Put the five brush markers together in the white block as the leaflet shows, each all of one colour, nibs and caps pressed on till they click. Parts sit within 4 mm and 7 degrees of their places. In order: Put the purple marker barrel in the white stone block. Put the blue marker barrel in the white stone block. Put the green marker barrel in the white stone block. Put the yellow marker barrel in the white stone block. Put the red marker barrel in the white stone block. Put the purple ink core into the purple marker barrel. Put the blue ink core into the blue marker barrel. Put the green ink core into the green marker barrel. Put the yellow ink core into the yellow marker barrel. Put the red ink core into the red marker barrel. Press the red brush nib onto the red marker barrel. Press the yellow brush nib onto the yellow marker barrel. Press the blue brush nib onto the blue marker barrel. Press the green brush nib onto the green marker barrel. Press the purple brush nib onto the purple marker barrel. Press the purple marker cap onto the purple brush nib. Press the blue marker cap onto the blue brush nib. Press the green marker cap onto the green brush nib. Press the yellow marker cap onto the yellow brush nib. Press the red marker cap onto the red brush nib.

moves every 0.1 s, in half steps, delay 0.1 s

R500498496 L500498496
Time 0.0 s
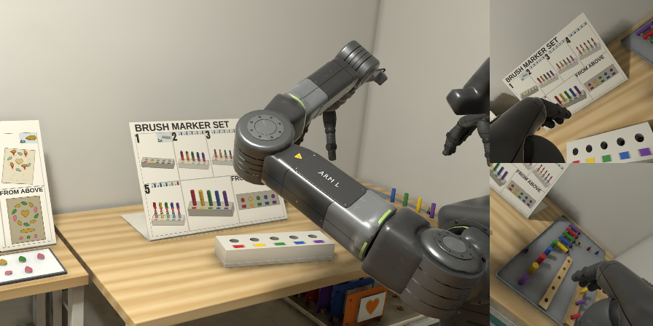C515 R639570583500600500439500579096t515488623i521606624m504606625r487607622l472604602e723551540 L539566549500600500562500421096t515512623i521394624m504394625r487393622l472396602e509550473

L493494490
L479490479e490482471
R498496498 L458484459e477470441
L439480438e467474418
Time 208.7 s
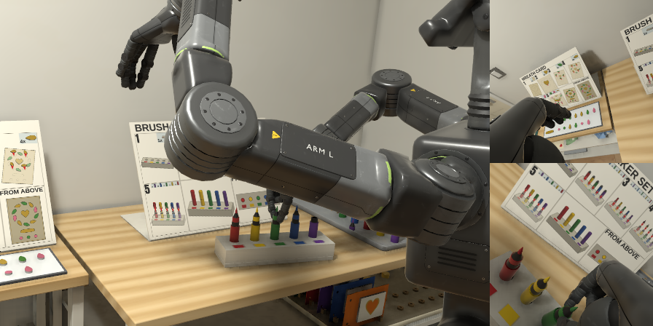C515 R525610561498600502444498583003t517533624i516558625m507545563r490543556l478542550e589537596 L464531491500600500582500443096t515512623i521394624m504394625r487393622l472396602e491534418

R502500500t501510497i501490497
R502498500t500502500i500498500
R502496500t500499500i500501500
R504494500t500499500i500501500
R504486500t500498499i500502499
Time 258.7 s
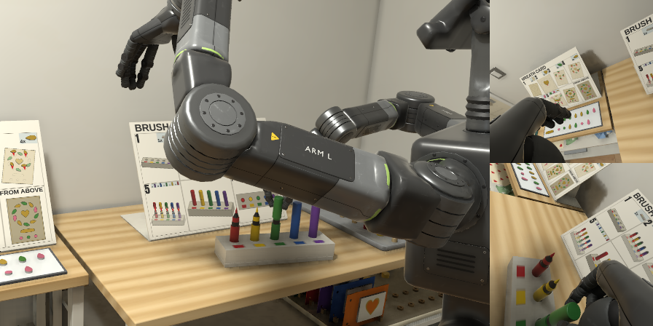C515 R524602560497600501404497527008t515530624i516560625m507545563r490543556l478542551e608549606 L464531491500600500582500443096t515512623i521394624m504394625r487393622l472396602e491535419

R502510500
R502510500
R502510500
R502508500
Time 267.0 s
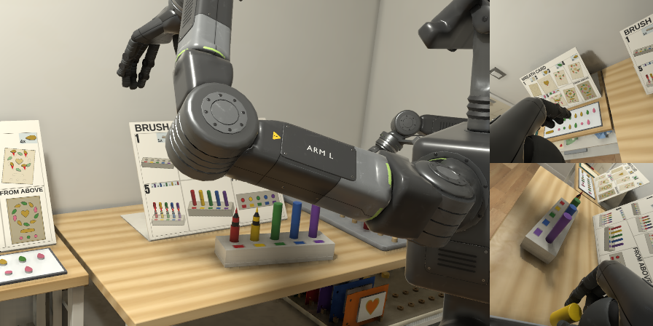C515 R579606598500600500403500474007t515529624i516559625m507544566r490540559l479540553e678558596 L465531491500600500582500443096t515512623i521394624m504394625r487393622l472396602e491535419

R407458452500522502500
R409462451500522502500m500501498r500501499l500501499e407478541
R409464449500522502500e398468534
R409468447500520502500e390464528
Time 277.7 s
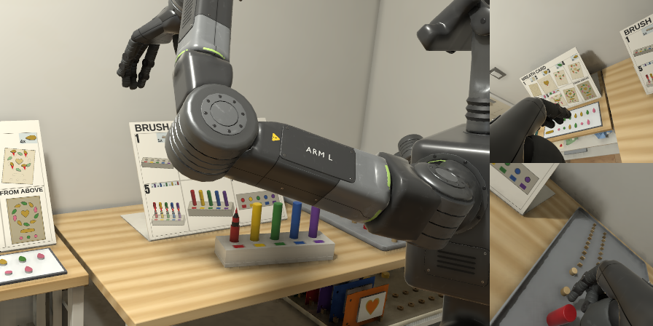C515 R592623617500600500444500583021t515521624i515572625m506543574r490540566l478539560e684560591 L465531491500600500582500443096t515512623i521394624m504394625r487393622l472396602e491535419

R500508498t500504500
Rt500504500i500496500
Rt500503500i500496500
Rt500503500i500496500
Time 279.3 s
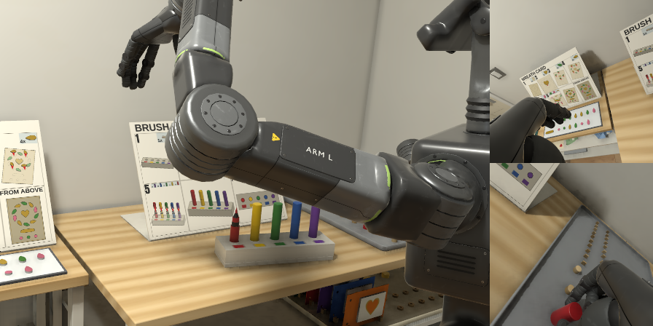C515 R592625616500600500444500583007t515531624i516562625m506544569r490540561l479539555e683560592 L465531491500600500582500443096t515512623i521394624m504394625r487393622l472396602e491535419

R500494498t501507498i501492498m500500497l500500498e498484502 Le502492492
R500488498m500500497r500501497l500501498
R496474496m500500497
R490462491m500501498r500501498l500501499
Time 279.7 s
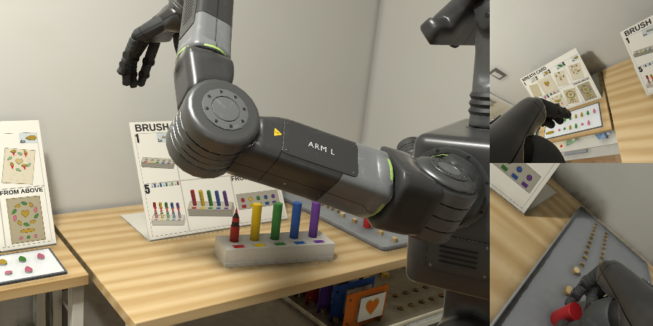C515 R592624616500600500444500583007t515530624i516562625m506544565r490541558l479540552e683557592 L465530491500600500582500443096t515512623i521394624m504394625r487393622l472396602e491534418

R473446484
R450442469
R430444456m500500499r499502499l500501499
R417452449
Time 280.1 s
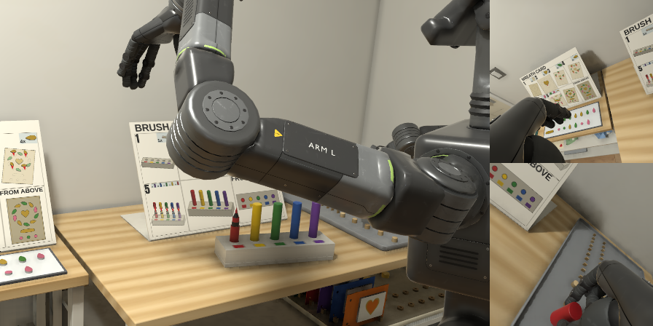C515 R584613612500600500444500583008t515530624i516562625m506545563r490542556l479541552e679557595 L465531491500600500582500443096t515512623i521394624m504394625r487393622l472396602e491534418

R413458447502500500500t501510497i501490497
R413462443t501512497i501488496
R415462441t501510498i501490497e382474537
R415464443t501511497i501488496
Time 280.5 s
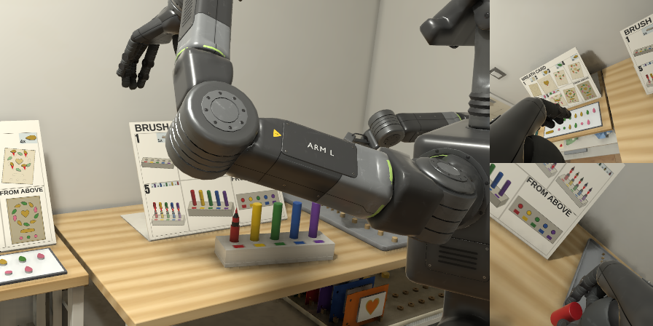C515 R566605600500600501444499583007t515531624i516562625m506545562r490543556l478541551e658555606 L464531491500600500582500443096t515512623i521394624m504394625r487393622l472396602e491534418

R413466441t501509497i501490497
R415470439t501507498i501492498
R415470439502500502500e378474497
R414470437t501508498e379470487
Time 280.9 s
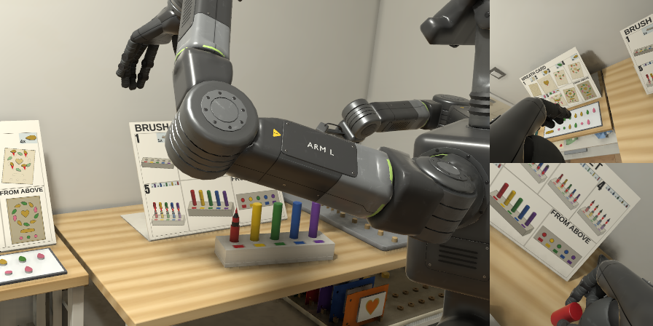C515 R548598588500600501444499583008t515530624i515562625m506545562r490543556l478541551e632550610 L464531491500600500582500443096t515512623i521394624m504394625r487393622l472396602e491534418

R416472437t501509498i502491497
R418474435t500508498i501492498
R418478435
R416480433500500502500t501508498
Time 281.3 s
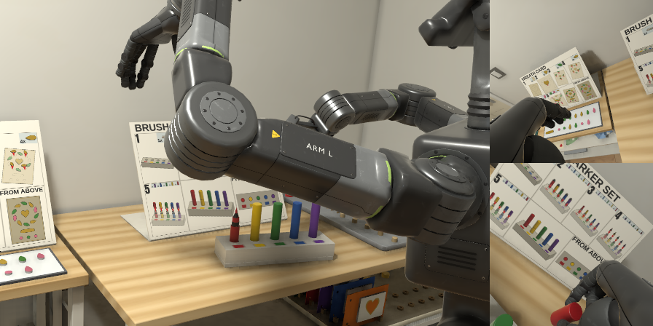C515 R530593575499600502444498583008t515530624i516562625m506545562r490543556l478541551e608544605 L464531491500600500582500443096t515512623i521394624m504394625r487393622l472396602e491534418

R416482433502500502500e401484448
R420486433e409482443
R422494433
R426506436t501510497i502490496
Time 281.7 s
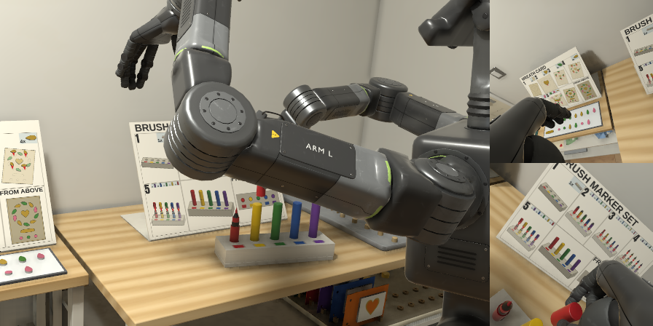C515 R511590561499600503444497583008t515530624i515562625m506545562r490543556l478541551e586541595 L464531491500600500582500443096t515512623i521394624m504394625r487393622l472396602e491534418

R443514449t501512497i502488496
R468516468t501514496i502486496
R487514487t501516495i502485495
Rt501509497i502491497
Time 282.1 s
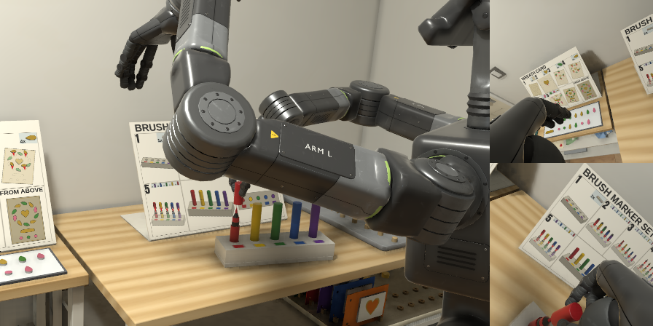C515 R501593551499600503444497583007t515531624i515561625m506545562r490543556l478541551e573543584 L464531490500600500582500443096t515512623i521394624m504394625r487393622l472396602e491534418

Rt501507498i501493498
R504498500500500502500
hold
R502498500
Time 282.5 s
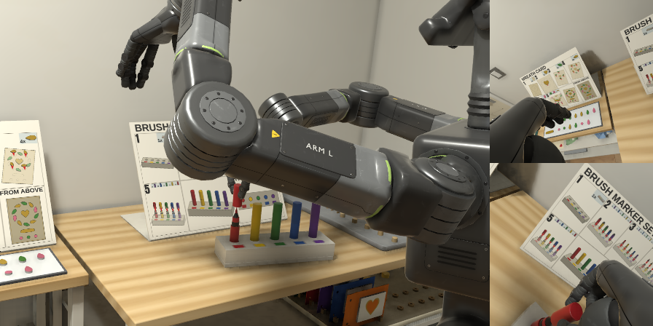C515 R500594551498600503444497583008t515531624i515562625m506545562r490543556l478541551e573544584 L464531491500600500582500443096t515512623i521394624m504394625r487393622l472396602e491534418

hold
hold
R504496500
R506496502
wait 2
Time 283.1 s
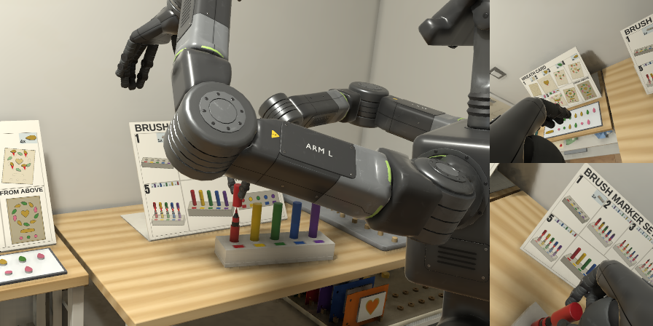C515 R500594551498600503444497583008t515531624i515562625m506545562r490543556l478541551e573544584 L464531491500600500582500443096t515512623i521394624m504394625r487393622l472396602e491534418

hold
R502498500
R500502500
R500506500
R500510500
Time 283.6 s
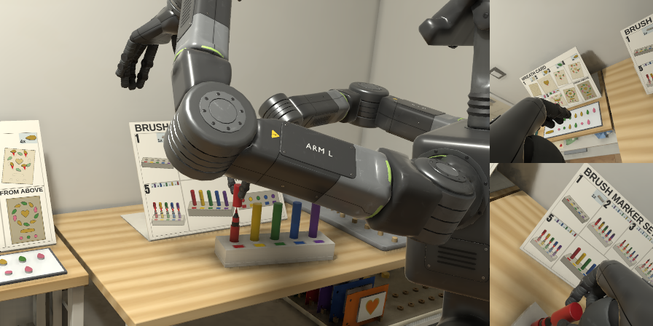C515 R500594551498600503444497583008t515531624i515562625m506545562r490543556l478541551e573544584 L464531491500600500582500443096t515512623i521394624m504394625r487393622l472396602e491534418

R502510500
R502508500
R504508500
R504508502
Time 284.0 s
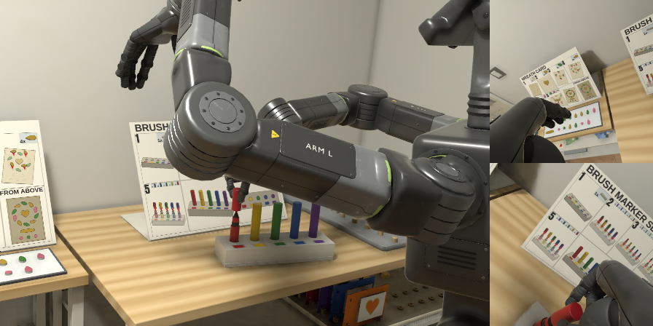C515 R500596551498600503444496583008t515531624i515562625m506545562r490543556l478541551e573545584 L464531491500600500582500443096t515512623i521394624m504394625r487393622l472396602e491534418

R504510502
R502510500
R502508500e498498498
R502506500
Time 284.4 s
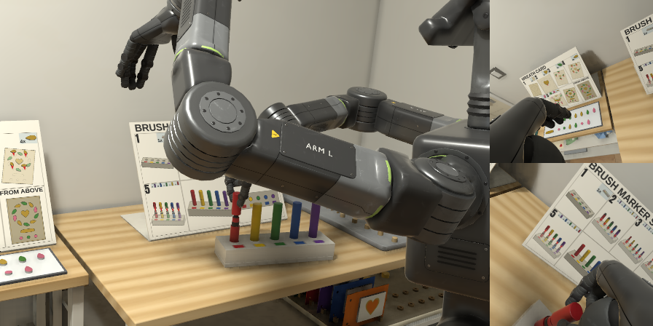C515 R500599551498600503444497583008t515531624i515562625m506545562r490543556l478541551e573547584 L464531491500600500582500443096t515512623i521394624m504394625r487393622l472396602e491534418

R502506500
R502510500
R502510502
R504508502
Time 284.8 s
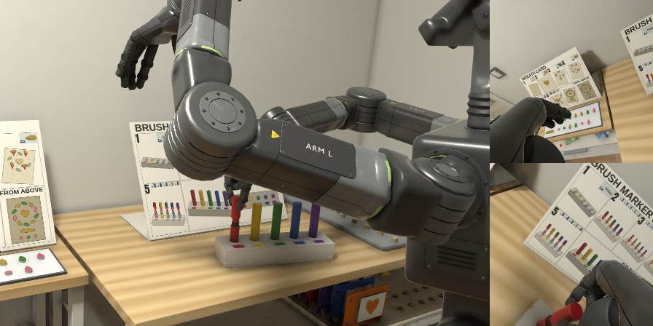C515 R500601551498600503444497583008t515531624i515562625m506545562r490543556l478541551e572547584 L464531491500600500582500443096t515512623i521394624m504394625r487393622l472396602e491534418

R504508500
R504508500
R502510500
R502510500
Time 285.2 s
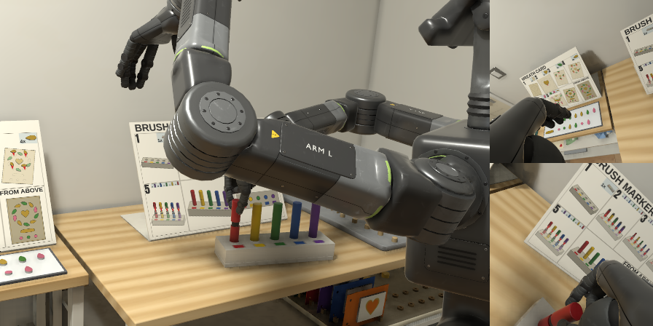C515 R500603551498600503444496583008t515531624i515562625m506545562r490543556l478541551e572548584 L464531491500600500582500443096t515512623i521394624m504394625r487393622l472396602e491534418

R502508500
R502508500
R504508502
R504508502
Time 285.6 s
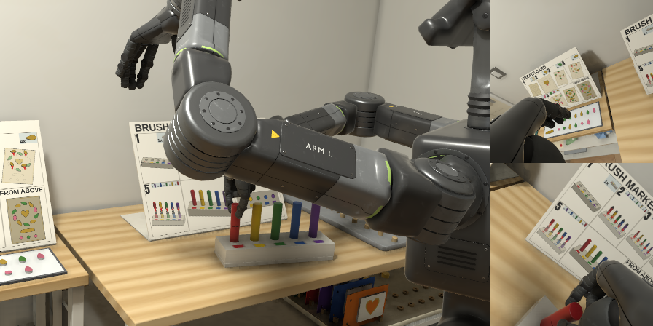C515 R500606551498600503444497583007t515531624i515562625m506545562r490543556l478541551e572550584 L464531491500600500582500443096t515512623i521394624m504394625r487393622l472396602e491534418

R502510500t500508498i502491497
R502512500t500510497i502489496
R502512500t500512497i502488496
R504514500t501514496i502487496
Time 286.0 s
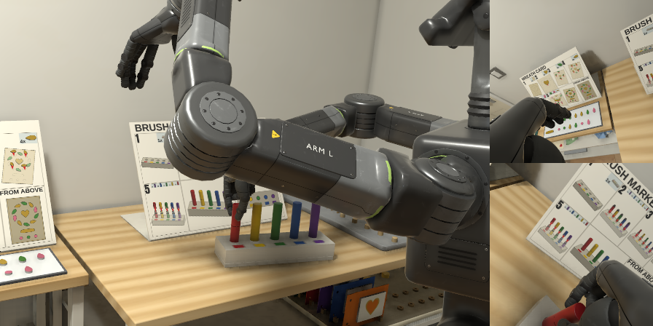C515 R500607551498600503444496583006t515531624i516560624m506545562r490543556l478541551e572551584 L464531490500600500582500443096t515512623i521394624m504394625r487393622l472396602e491534418

R504516500t502516495i502486495
R504516502t502517494i502484494
R504516502t502514495i502486494
R506518502t499510497i501490497m500500501
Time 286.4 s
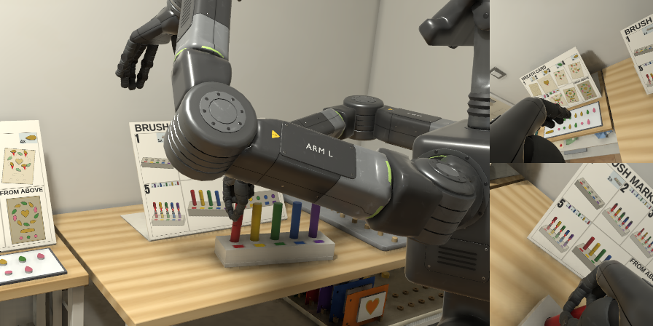C515 R499609551497600503444496583000t517540621i517552622m507545561r490543556l478541551e572552584 L464531490500600500582500443096t515512623i521394624m504394625r487393622l472396602e491534418

R508520500t500510497
R504498500500500500500i502490496
Rt500512496i502489495
Ri502488495
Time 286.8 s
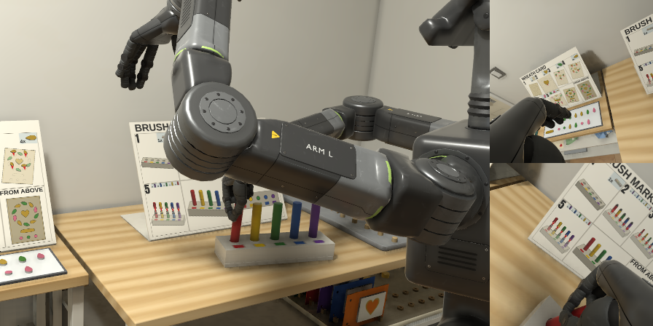C515 R499609551497600503444496583000t518541622i517551623m507545562r490543556l478541551e571552584 L464531490500600500582500443096t515512623i521394624m504394625r487393622l472396602e491534418

hold
Rt499512495
Rt500513495i503487495
Rt500511496i502490496m500500501r500500501l500500501
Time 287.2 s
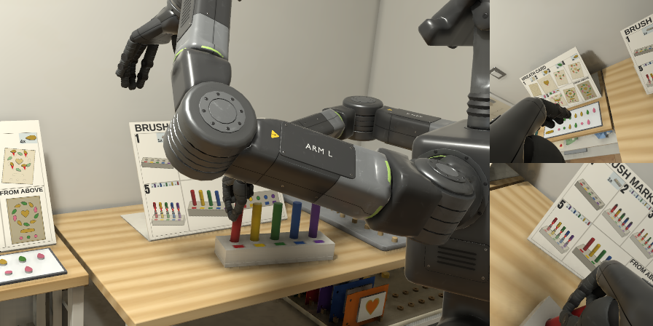C515 R499609551497600503444495583000t517541622i517551623m507545562r490543556l478541551e572552584 L464531491500600500582500443096t515512623i521394624m504394625r487393622l472396602e491534418

R506498502t499500499i500501499m500500502r500498504
R504496502t498486502i496514501m500500506r500497508l501498504
R504496502t498481502i497520502m500499510r500498505l501498507
R504492502t498483502i497519502m500499510
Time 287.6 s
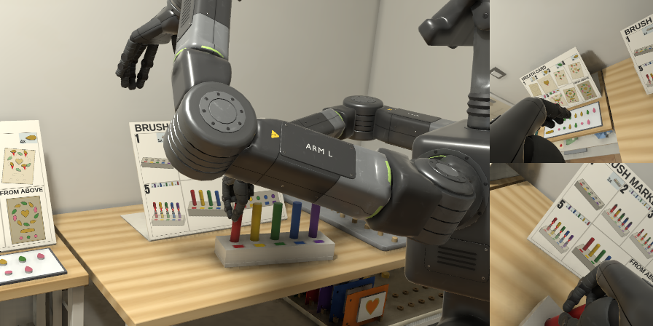C515 R499608552497600503444496583002t516534623i517558624m507545566r490541561l478540554e572552584 L464531491500600500582500443096t515512623i521394624m504394625r487393622l472396602e491534418

R504486500i498510501m499499508r500500502
R502474500i499503500m499500505l500500502
R502456500t500499500m500500502r500500502
R504440498m500500499r500500502
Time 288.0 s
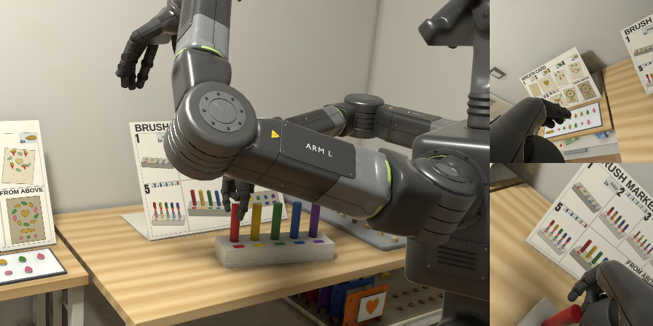C515 R499605552497600503444496583022t515521624i515572625m506543575r490540564l478539559e572551584 L464531491500600500582500443096t515512623i521394624m504394625r487393622l472396602e491534418

R508430492e502460496
R515426481e500456492
R528430464e499456488
R539436448e497444480
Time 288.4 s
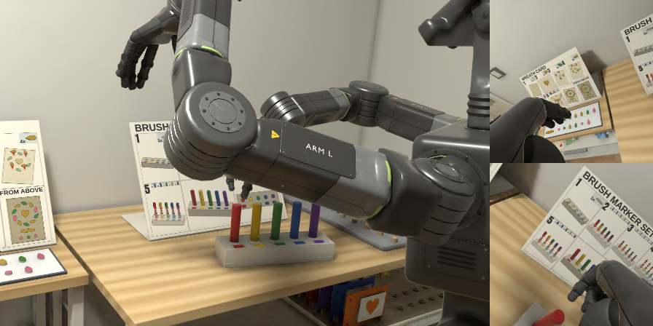C515 R501590549497600503444496583022t515521624i515572625m506543574r490540566l478539559e573543583 L464531491500600500582500443096t515512623i521394624m504394625r487393622l472396602e491534418

R544442438e500428472 Le500500500
R541452442e500428468
R533466458e502446474
R519480477e503466484
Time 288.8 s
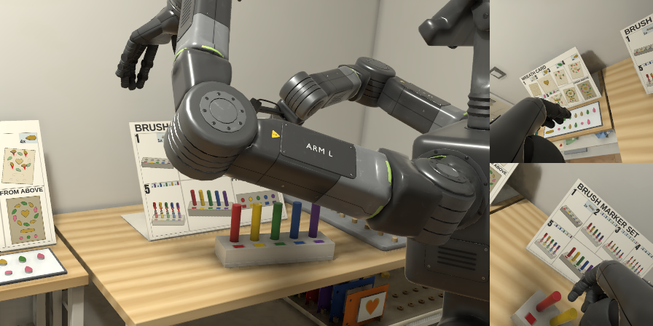C515 R509580537497600504444495583022t515521624i515572625m506543574r490540566l478539559e573530578 L464531490500600500582500443096t515512623i521394624m504394625r487393622l472396602e491534418

Re500486492
hold
R502498500
hold
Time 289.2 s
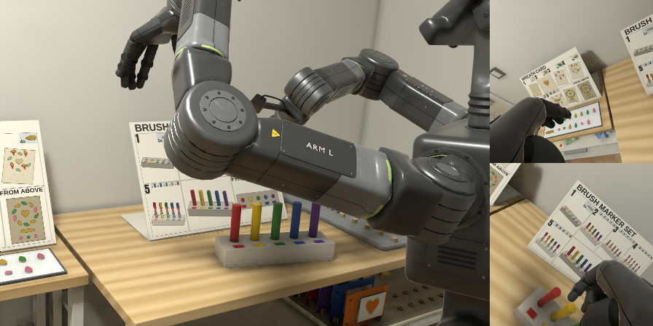C515 R511578535497600503444496583022t515521624i515572625m506543574r490540566l478539559e573525576 L464531491500600500582500443096t515512623i521394624m504394625r487393622l472396602e491534418

hold
hold
hold
hold
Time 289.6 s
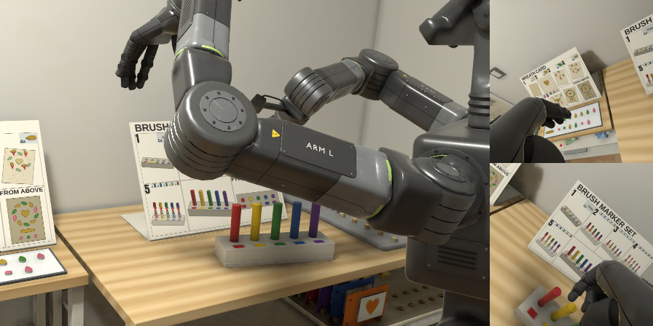C515 R511578535497600503444496583022t515521624i515572625m506543574r490540566l478539559e573525576 L464531491500600500582500443096t515512623i521394624m504394625r487393622l472396602e491534418

hold
hold
hold
hold
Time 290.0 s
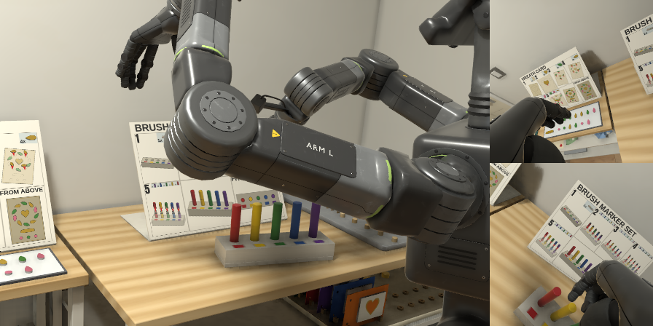C515 R511578535497600503444496583022t515521624i515572625m506543574r490540566l478539559e573525576 L464531491500600500582500443096t515512623i521394624m504394625r487393622l472396602e491534418

hold
hold
hold
hold
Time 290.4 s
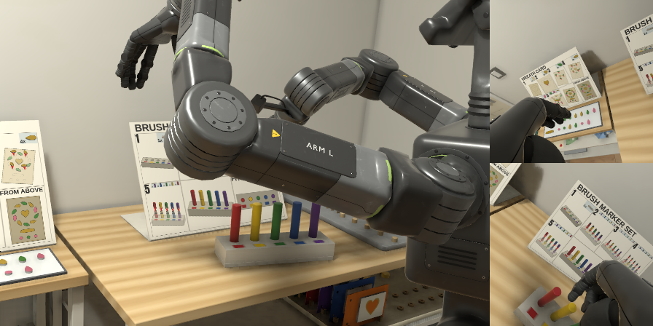C515 R511578535497600503444496583022t515521624i515572625m506543574r490540566l478539559e573525576 L464531491500600500582500443096t515512623i521394624m504394625r487393622l472396602e491534418

done
